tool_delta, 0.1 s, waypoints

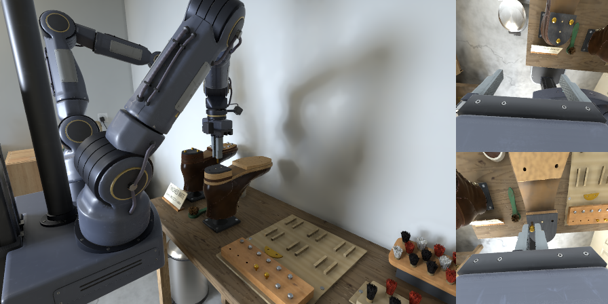R -37 226 788, 0 100 0, 63 0 -78, 10. L -270 133 978, 0 100 0, 63 0 -78, 110. Base. Camera 473, 0 27 96, 100 0 0

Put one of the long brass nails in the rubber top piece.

R500500507500500500490 L500500500 B500500500
